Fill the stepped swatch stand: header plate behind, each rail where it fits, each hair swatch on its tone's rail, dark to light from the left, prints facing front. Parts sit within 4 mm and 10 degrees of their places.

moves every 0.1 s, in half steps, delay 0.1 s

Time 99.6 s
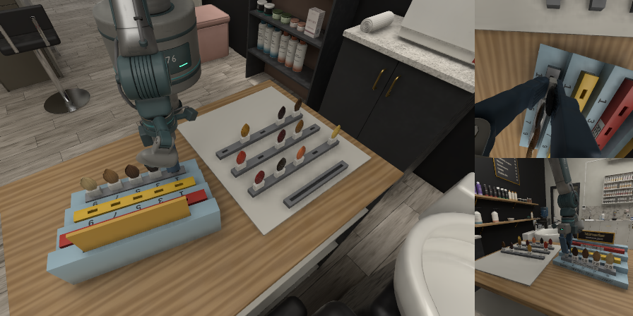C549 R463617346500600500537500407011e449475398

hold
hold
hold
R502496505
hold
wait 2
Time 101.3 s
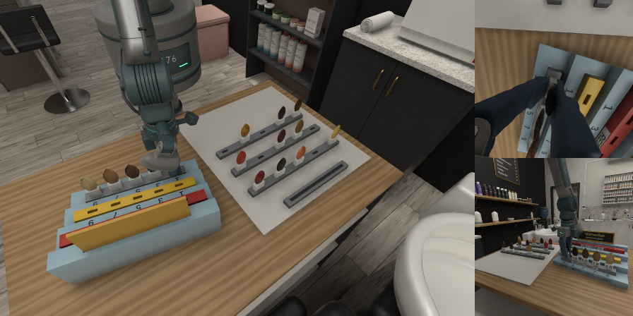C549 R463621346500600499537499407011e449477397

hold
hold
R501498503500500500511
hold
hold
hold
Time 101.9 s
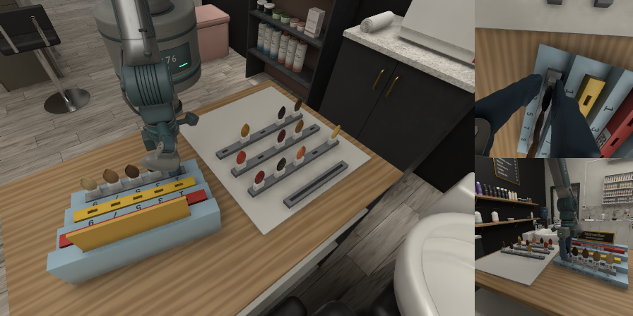C549 R463621346500600499537499407022e450477397

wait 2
R500480500
R501458498
R503428499
R504408502
R515406506
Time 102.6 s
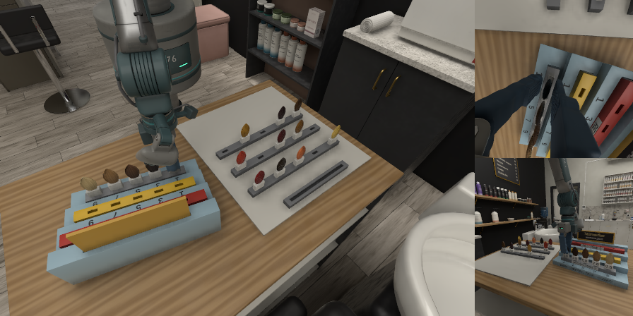C549 R464613345500600499537499407022e449472400

R530420512500498500500
R559446520500496500500
R586470529502494501500
R599492532502494501500
R601504533500494500500
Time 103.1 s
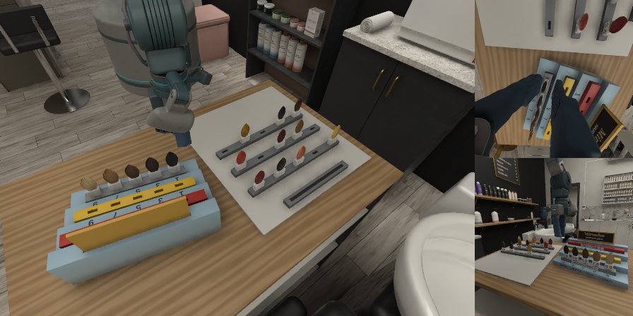C549 R475596349500600499540499408022e453461409

R598510534500494500500
R599510532501494498500
R600510530501494498500
R600510530501494498500
R602508531499494497500
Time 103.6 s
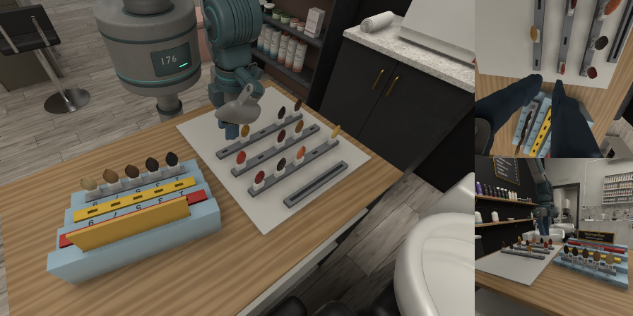C549 R502599357499600499545500411022e469465413

R600510530499494497500
R600510530498494499500
R600510530500494500500
R601510528501494498500
R599510528501494498500
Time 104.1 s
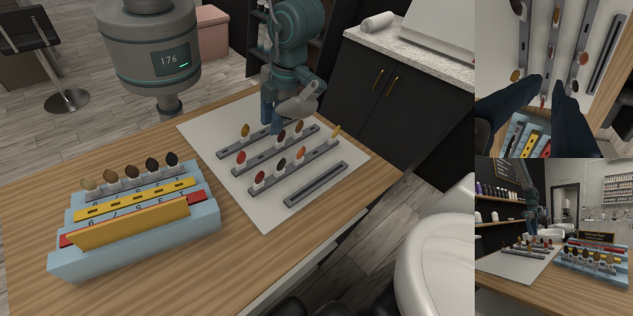C549 R530602365499600499550499413022e484473418

R598510530501494498500
R598510530499494497500
R598510530499494497500
R598508530501494498500
R594508528501494498500
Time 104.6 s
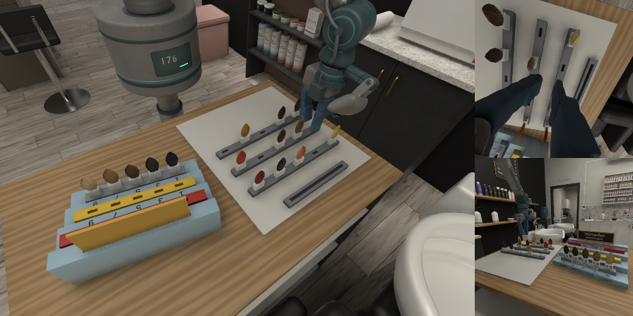C549 R557605373499600499554499416022e498485423

R585508524
R561506519499496497500
R537502511
R513498505
R502496501
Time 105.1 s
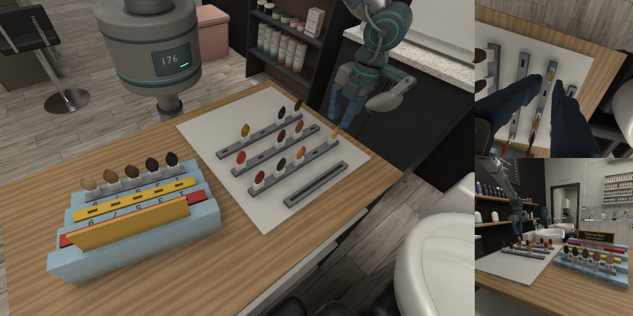C549 R577607379499600499558499418022e507499427

R497498501
hold
hold
hold
R494496500
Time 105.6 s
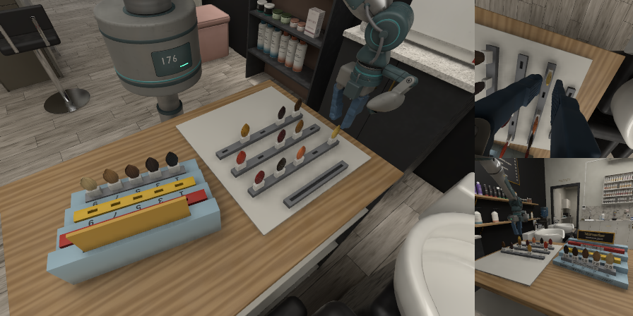C549 R578607379500600499558499418022e507499427

R492496499
hold
hold
hold
R497508503
R496522505
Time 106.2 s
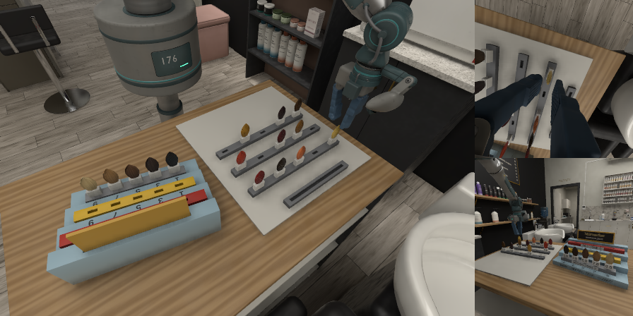C549 R578608379500600499558499418022e507499427

R496540505
R497552503
R497560501
R497558501
R496544500
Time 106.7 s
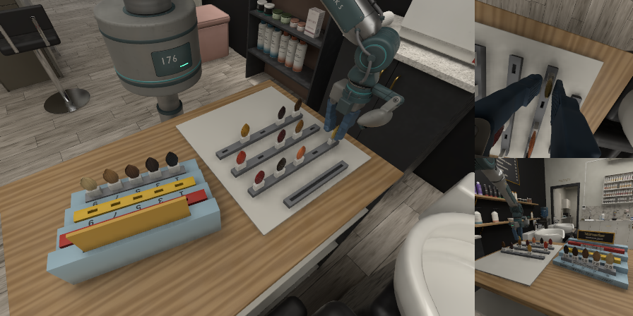C549 R578621379500600499558499418022e509507426

R495528502
R495512502
R493502506
hold
R497496503
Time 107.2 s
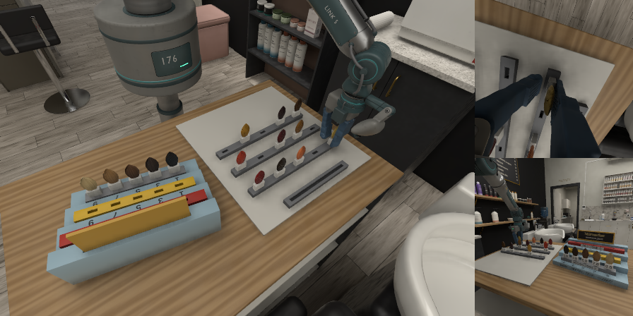C549 R577627380500600499558499418022e510512426

hold
hold
R497496501500500500487
hold
hold
hold
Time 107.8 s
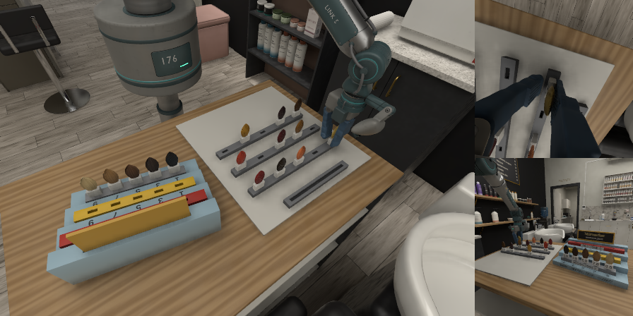C549 R577627380500600499558499418013e510512426

R496498500500500500497
hold
R496496500500500500497
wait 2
R497480501
R494462500
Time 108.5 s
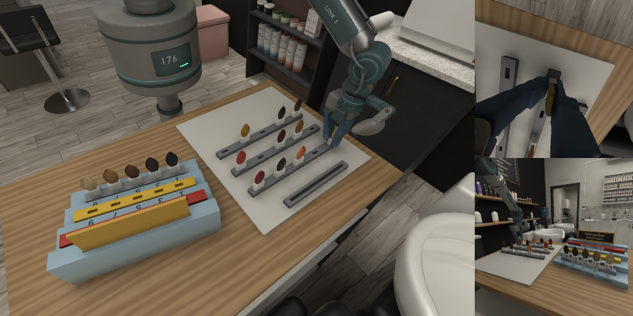C549 R577627380500600499558499418011e510512426

R475454492
R453458483500502500500
R428462470500504500500
R411466463500504500500
R404470460500504500500
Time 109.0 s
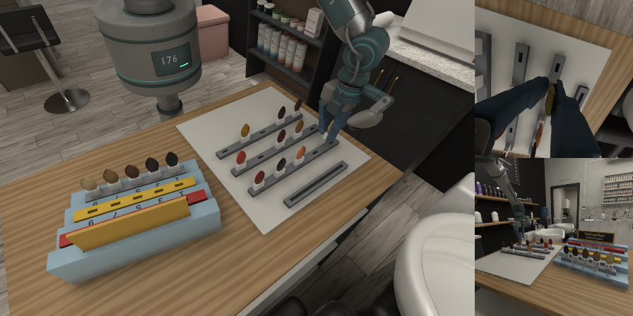C549 R568617376500600499556499417011e505499424

R403470462500504500500
R403470462500504500500
R401470462502504501500
R402472460501506503500
R404472460
